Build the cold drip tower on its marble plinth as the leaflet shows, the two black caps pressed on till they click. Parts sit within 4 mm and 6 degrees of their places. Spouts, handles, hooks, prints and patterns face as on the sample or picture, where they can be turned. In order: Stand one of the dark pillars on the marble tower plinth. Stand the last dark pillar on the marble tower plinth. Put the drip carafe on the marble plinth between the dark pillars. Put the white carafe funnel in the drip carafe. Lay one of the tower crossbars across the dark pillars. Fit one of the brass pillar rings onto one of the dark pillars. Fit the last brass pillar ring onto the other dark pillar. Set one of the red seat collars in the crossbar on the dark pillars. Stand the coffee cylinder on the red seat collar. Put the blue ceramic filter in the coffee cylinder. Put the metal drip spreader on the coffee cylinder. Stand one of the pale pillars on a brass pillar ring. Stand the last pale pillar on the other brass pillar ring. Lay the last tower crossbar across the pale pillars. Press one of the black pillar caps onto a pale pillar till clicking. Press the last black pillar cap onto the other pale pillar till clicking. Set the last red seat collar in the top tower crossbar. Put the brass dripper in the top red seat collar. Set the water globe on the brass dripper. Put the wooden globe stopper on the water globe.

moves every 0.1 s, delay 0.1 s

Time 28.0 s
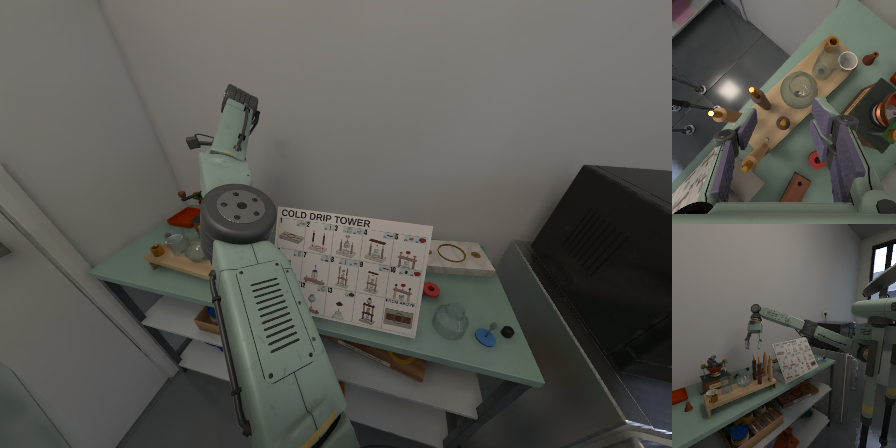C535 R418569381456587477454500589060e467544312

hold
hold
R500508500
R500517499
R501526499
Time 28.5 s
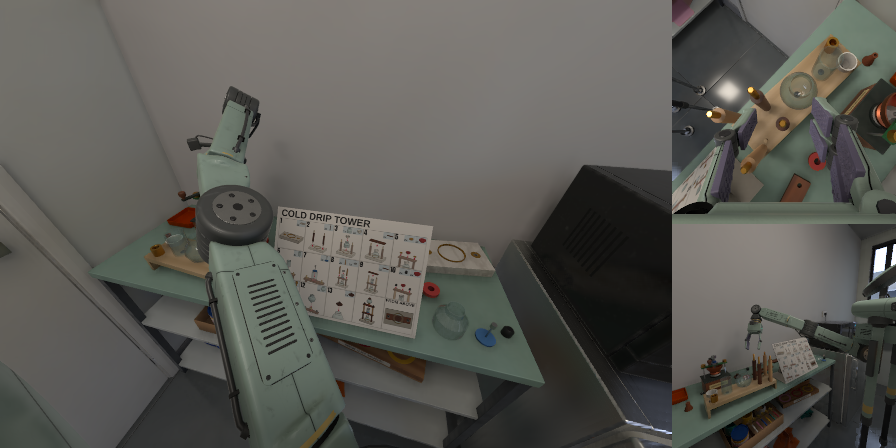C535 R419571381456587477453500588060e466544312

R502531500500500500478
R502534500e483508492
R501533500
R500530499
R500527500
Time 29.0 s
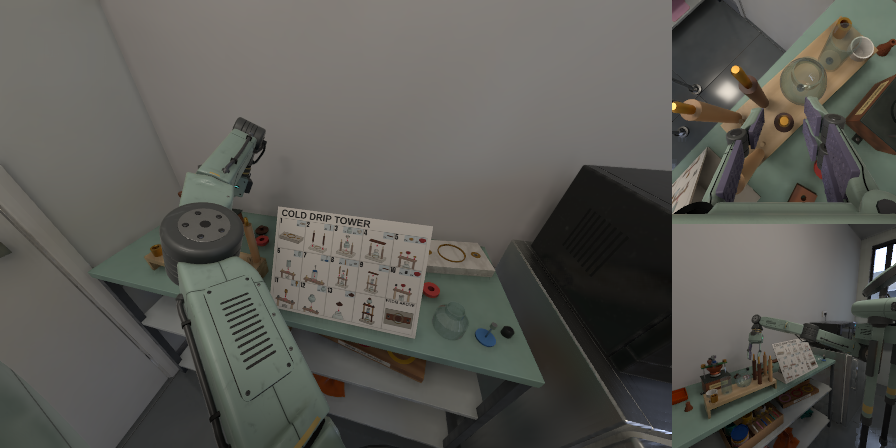C535 R419588381455586477453500588040e456549307

R500520500
R501515500
R500507500
hold
hold
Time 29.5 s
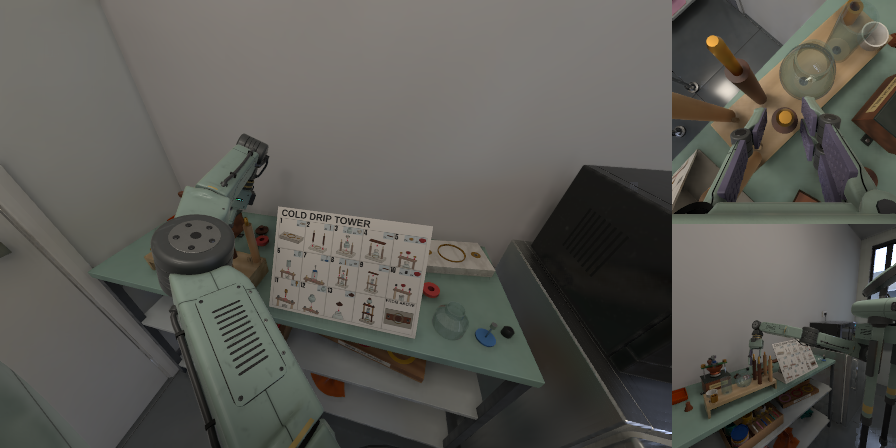C535 R419596381455586477453500589038e453553306

R500500500500500500472
hold
hold
hold
hold
hold
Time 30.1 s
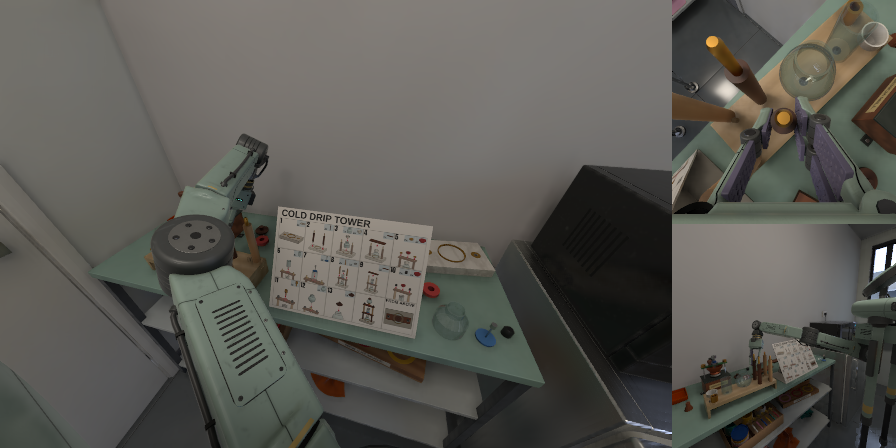C535 R419596381456586477453500588024e452553306

hold
hold
R500496500
R500488500
R500479501
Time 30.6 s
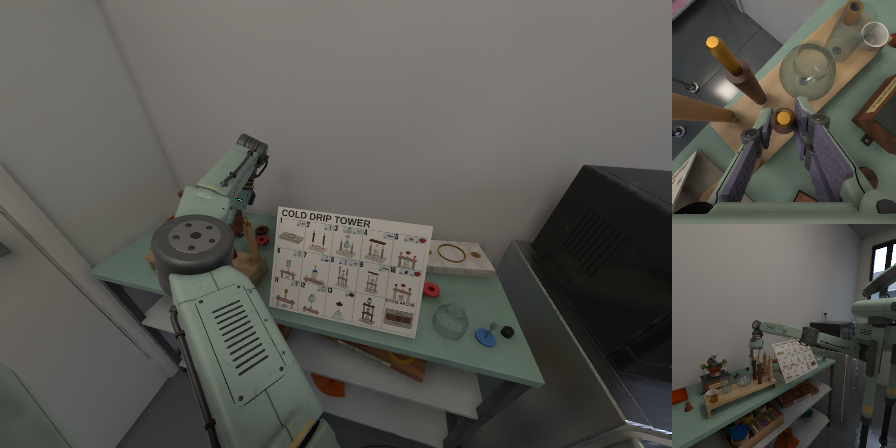C535 R419595381456586477453500588023e453553306

R501475501
R506475503500502500500
R514479508500505500500
R527482513500509500500e513488505
R540485517500512501500e514487505
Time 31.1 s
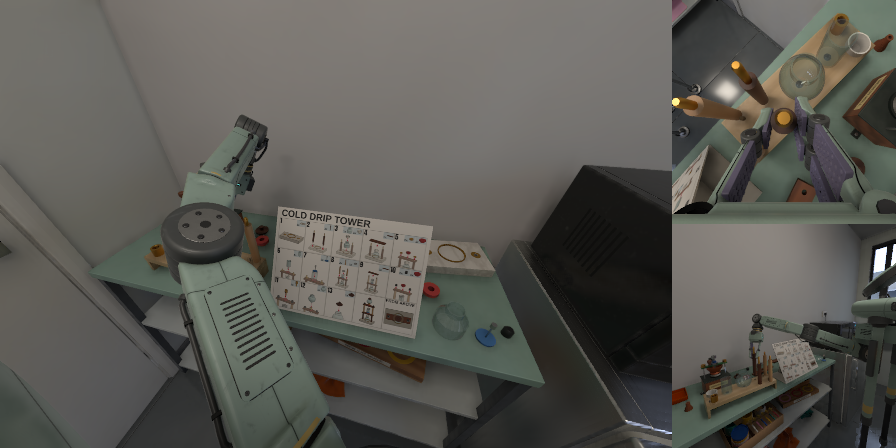C535 R422584383455587478456500590023e457548308

R548487519500515501500e514488505
R552490519500516500500e513491505
R553493516500516500500e511492504
R555494513500516500500e511492503
R555495509500515500500e510492502
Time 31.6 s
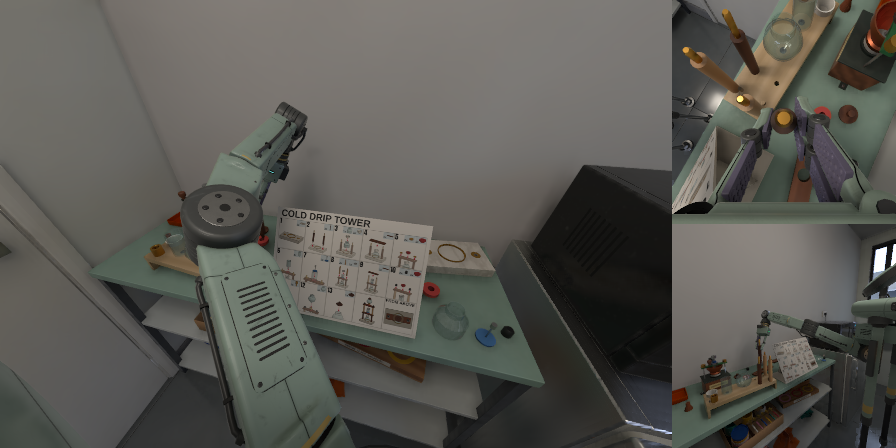C535 R446578392450586491481500598023e464543310

R555497505500515499500e508494502
R555499502500515499500e508494503
R556500500499514500500e510495502
R556500498499514500500e511495503
R556502496500514499500e510497504
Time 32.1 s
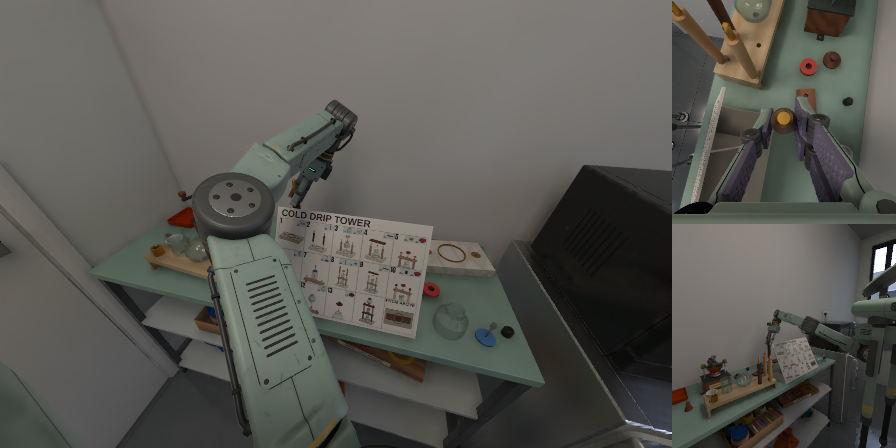C535 R473576394449586503506500600023e469539311

R556502495500514499500e512498505
R556503495500514500500e515498507
R555503496500513500500e517498508
R557503496500514499500e519499509
R556504496500514499500e521501509
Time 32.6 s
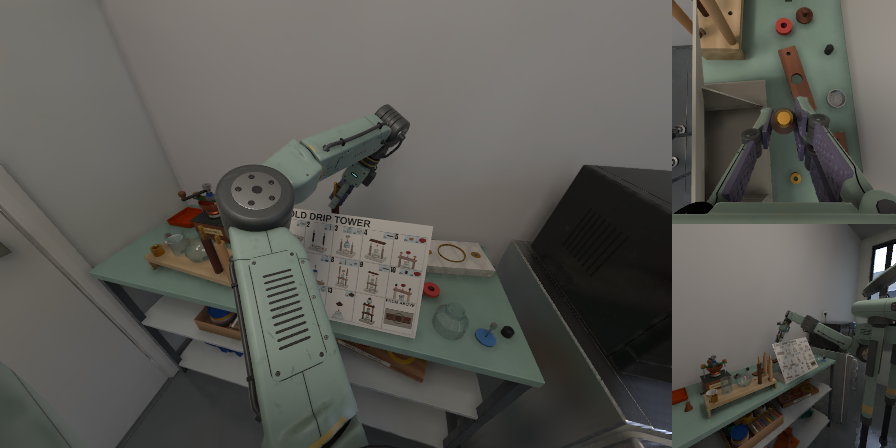C535 R505578392452586517533500594023e476538314

R556504497500514500500e524502510
R556504498500514500500e526502510
R556504499500514499500e527503510
R557505499500515499500e530504510
R556505500500515500500e531504509
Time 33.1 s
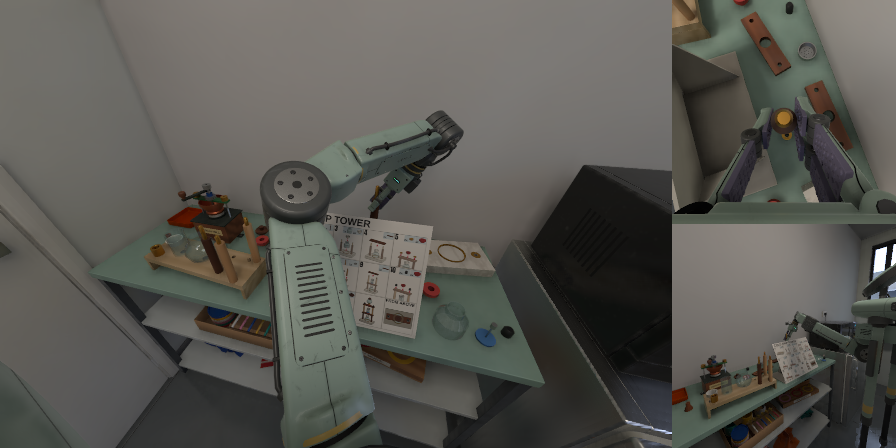C535 R535580390458586529556500583023e489539319

R556506501500515500500e533505508
R557505501500515499500e534505507
R556505501500515499500e534507506
R557505501500515500500e536507504
R556507501500514500500e536508502
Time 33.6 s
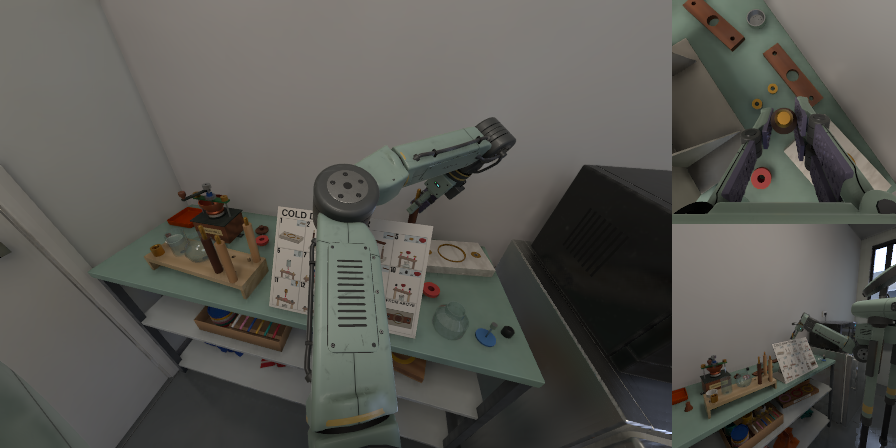C535 R564582391467587538576500565023e507541323

R555507500501514500500e536508501
R556507500501515499500e536509500
R555508500500515499500e537510498
R555509500500515499500e539511496
R555510500501514500500e540512493
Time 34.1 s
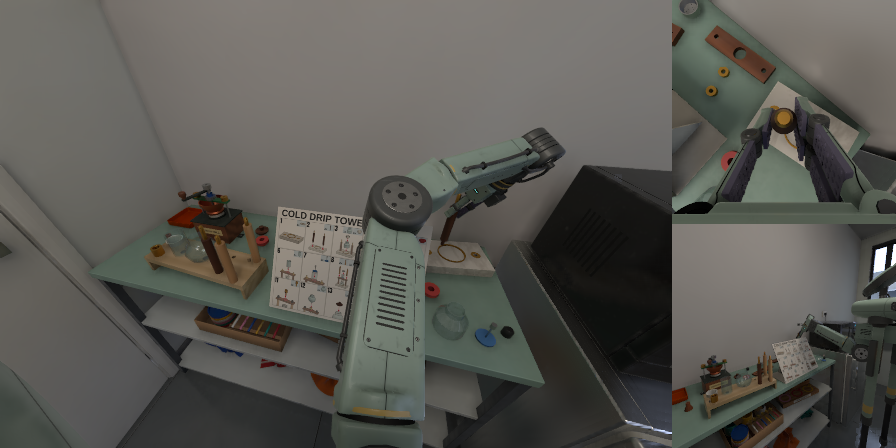C535 R594587391478587545590500543023e528546323

R552512500501514500500e539513492
R548513500500513499500e536513491
R539513500500511499500
R527510501501507499500
R514507501501504500500
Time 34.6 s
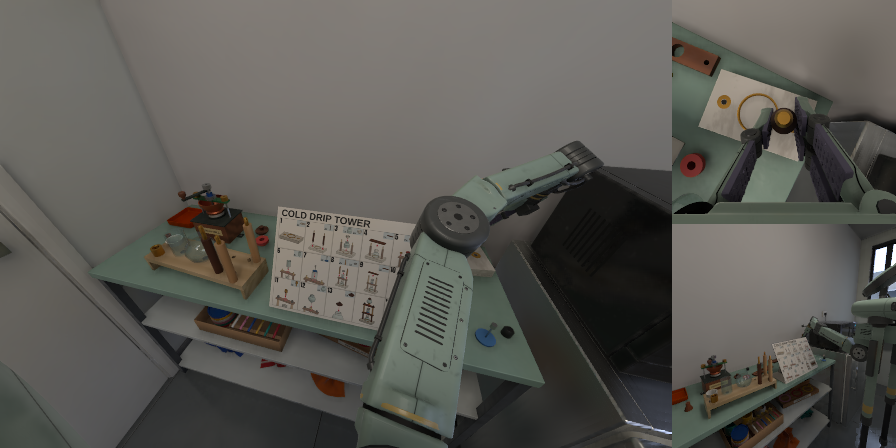C535 R618592391489587548598500522023e548553318

R505503501
R501500500
hold
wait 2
R499502499
R499505498
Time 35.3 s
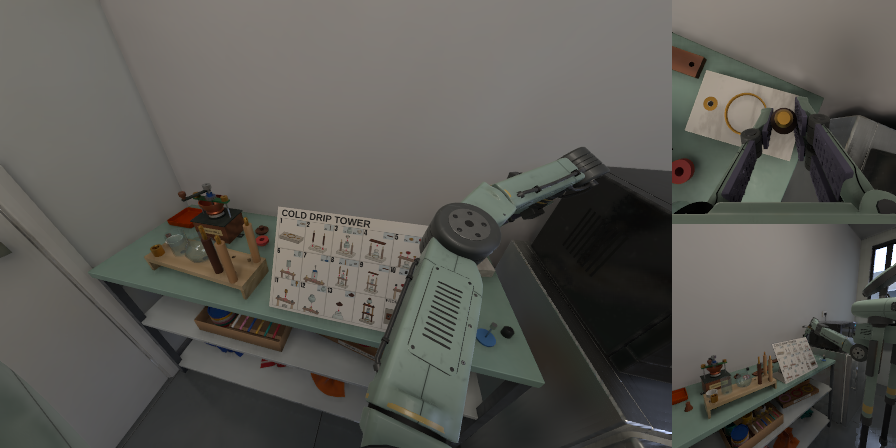C535 R624595391491587549599500517023e551555318

R499508498
R500510499
R500513500
R500514500
R500517500
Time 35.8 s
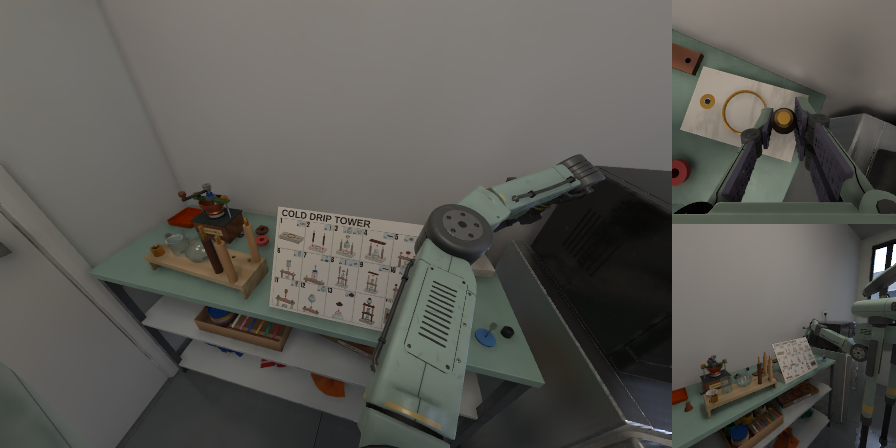C535 R624598390491586550599500517023e549556319

R501521501
R501523502
R501522502
R501522502
R501522502
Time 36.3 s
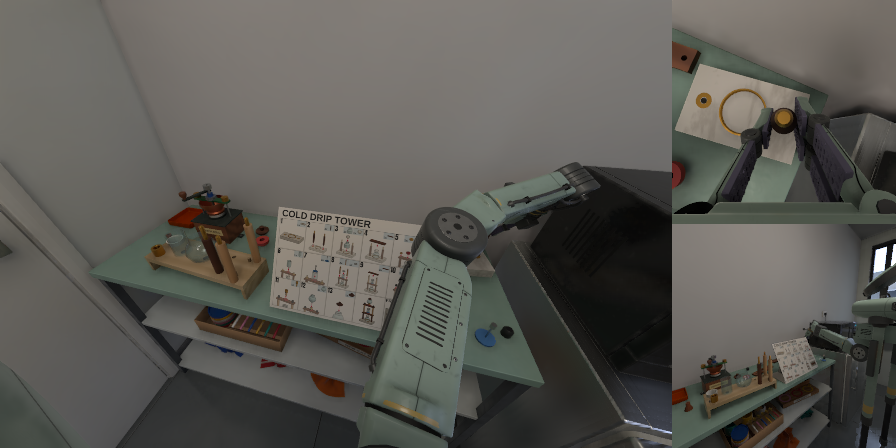C535 R624602391491586550599500517023e549559320

hold
R501518501
hold
hold
R501509501499500500500
R500502500500500500517e497495500
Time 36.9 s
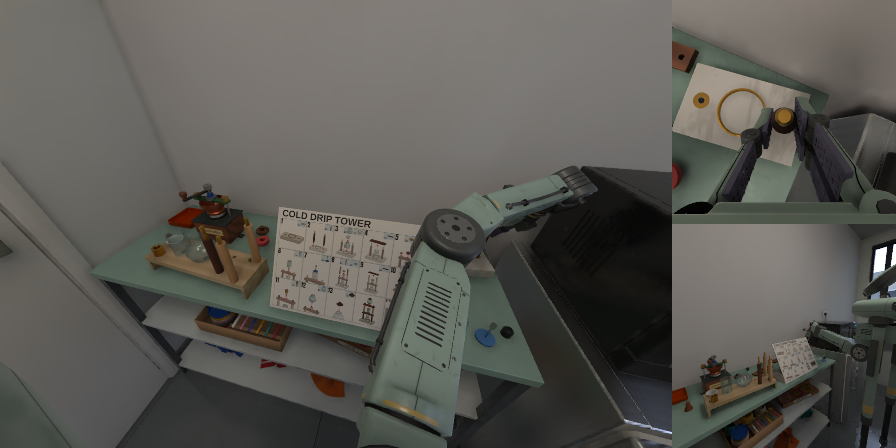C535 R624603391491586551599500517023e549559321

R500500500
hold
hold
hold
hold
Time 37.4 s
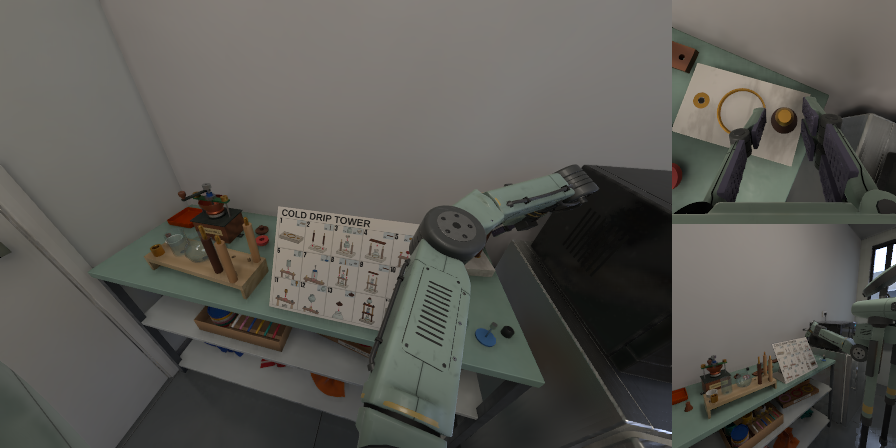C535 R623603390491586551599500517040e547558320

R500499500
R500491500
R500482500
R500472499
R500466500
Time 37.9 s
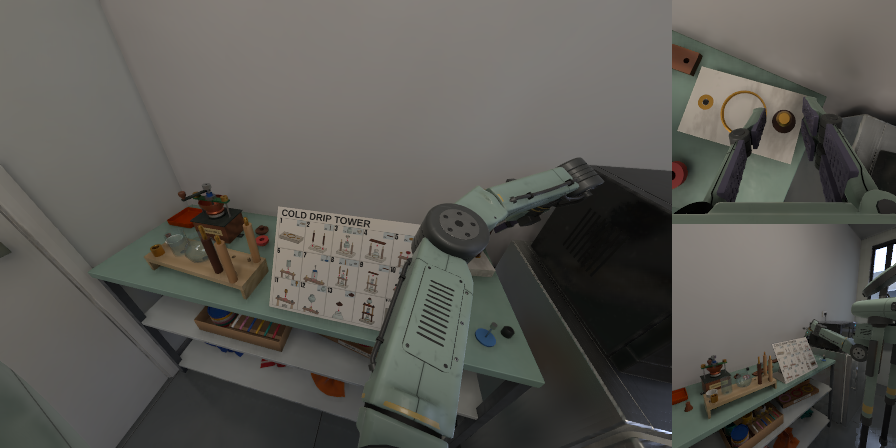C535 R623598390491586551599500517040e548556319

R500463500
R500464500
R499471500
R496477500
R485483498500499500500e486486503
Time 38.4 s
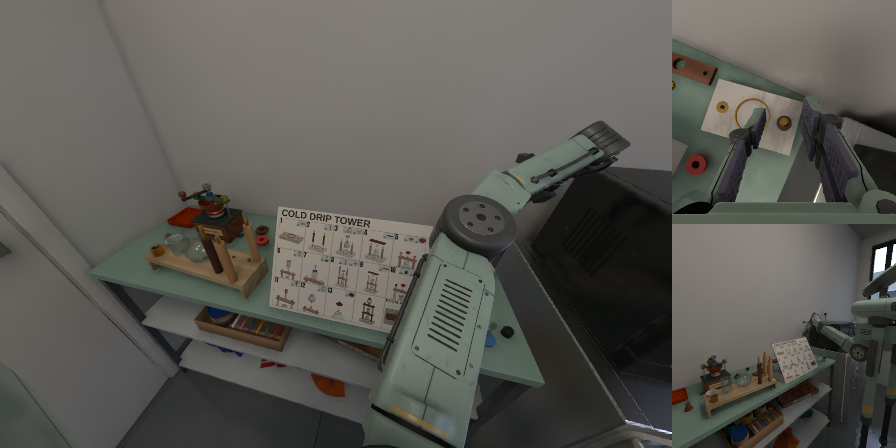C535 R623580390492586551599500517040e552550315

R473487497499499500500
R458489496499498500500
R450491494498498500500
R445492493497497500500
R443492493497497500500
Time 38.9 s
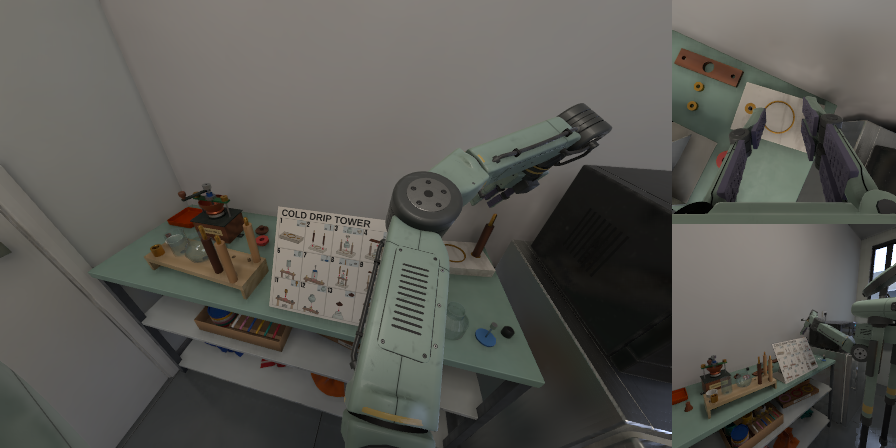C535 R608574388491586550598500519040e534543320

R443493493498497499500e444497507
R443493493498497499500e447499504
R444494493497497500500e449497498
R444493493497497500520e451495494
R443493493497497500500e451496491
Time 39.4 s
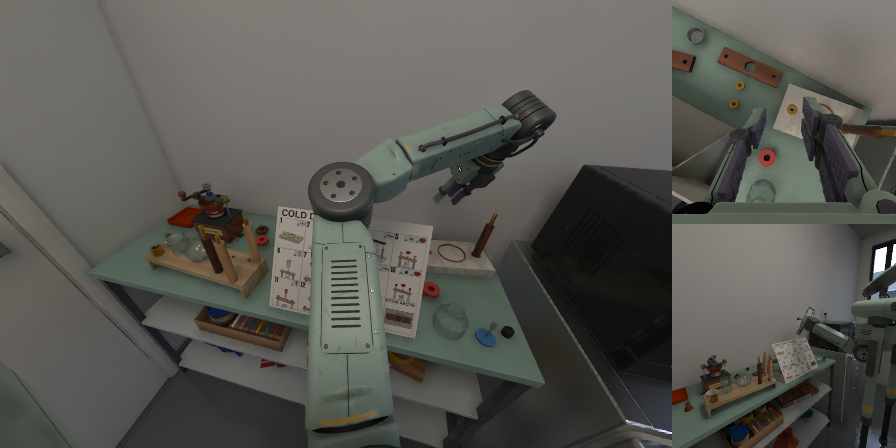C535 R578570384489588546597499524040e505540322

R442494493497496500500e452497489
R442494494497496500500e453499486
R442494493498497500500e454500484
R443495493498497500500e457502483
R443496493497497500500e458503481
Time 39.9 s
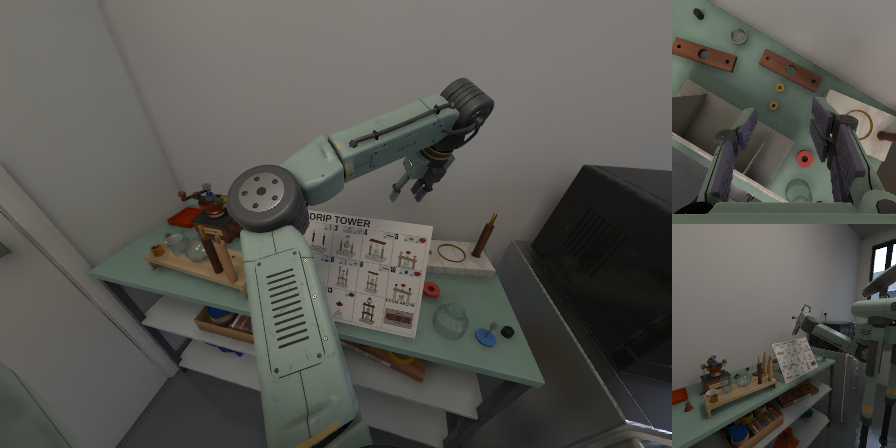C535 R546566380487590543596500529060e479539316

R445496494497497499500e461504480
R444496493498497500500e462505478
R443496493498497500500e464505477
R443498493498497500500e466506476
R443499493498497500500e468507475
